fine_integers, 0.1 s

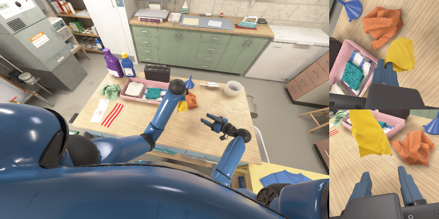R 486 -180 200, 55 71 -43, 79 -62 0, 49. L 560 1 292, 50 -14 -85, -84 -33 -44, 2. Base. Camera 98 14 850, 52 11 -85, 21 -98 0
48574,-17985,20012,-20872,-10145,-13138,4905,56043,104,29242,-22934,16926,-7482,190,0,0,0

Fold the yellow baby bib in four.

48296,-17984,19254,-20457,-10260,-13214,5007,56553,168,29416,-22286,17328,-7054,29,0,9,3
